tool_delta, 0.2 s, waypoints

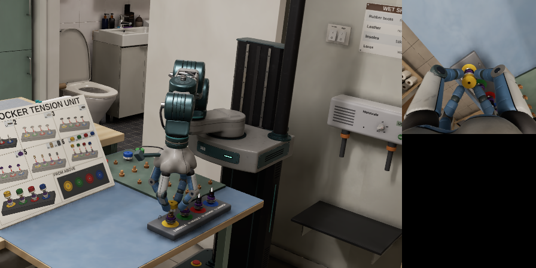R -22 634 1368, 0 100 0, 45 0 89, 38, tips 0 -28 158, 28 0 157, 0 28 157, -28 0 157. Base. Camera 722, 3 31 95, 100 -9 0

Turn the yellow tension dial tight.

R500500501500500500501t500500500i500500500m500499500r501500500 B500500500
